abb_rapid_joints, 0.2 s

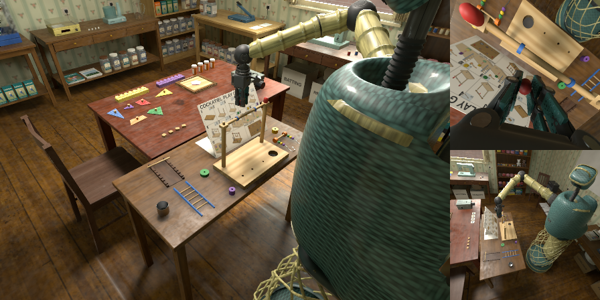R joints 114 51 53 105 -81 -69 30, 734 -309 318, 1 -1 -100, -29 96 -2, 20. Torso joints 804. Base. Camera -87 604 977, 56 -55 -62, -70 -72 0
MoveAbsJ [114.1,51.4,52.8,105.0,-80.7,-69.3,30.1], vmax, fine, tool0;
g_MoveTo 19.7;
Set_torso [804.0];
Set_base [0.0,0.0,0.0];

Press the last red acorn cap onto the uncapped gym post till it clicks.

MoveAbsJ [115.3,48.7,53.8,108.1,-79.8,-69.1,41.7], vmax, fine, tool0;
g_MoveTo 0.0;
